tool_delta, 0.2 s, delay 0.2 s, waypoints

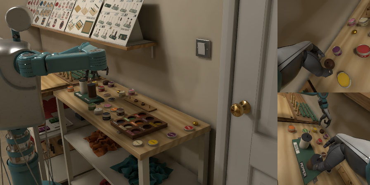R -316 498 1699, -17 98 6, 34 1 94, 48, tips 15 3 125, 15 90 125, 6 44 73. L -289 571 2013, 2 99 -15, -99 0 -14, 35, tips 14 -13 124, 15 -81 126, 6 -44 74. Base. Camera 656, -1 34 94, 100 4 0

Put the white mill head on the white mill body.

R422442517502499495499t500500500i500500500m500500500 L500500500501500500501t500500500i500500500m500500500
